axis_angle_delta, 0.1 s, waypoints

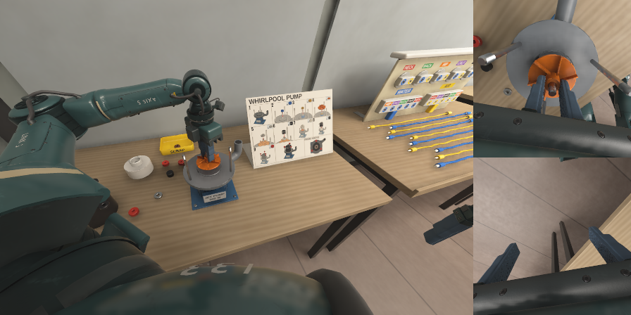R 382 -279 205, 0 0 -100, 0 100 0, 110. L 395 305 181, 0 0 -100, -26 -96 0, 23. Base. Head 29 41. Camera 103 40 506, 66 36 -66, 48 -88 0

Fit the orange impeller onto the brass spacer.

right position: 0.0 0.0 0.0
left position: 0.0 0.0 -0.1; rotation: -0.88 -0.21 0.42 0.2; gripper: 3.8
base: 0.0 0.0 0.0
head: -0.3 0.0
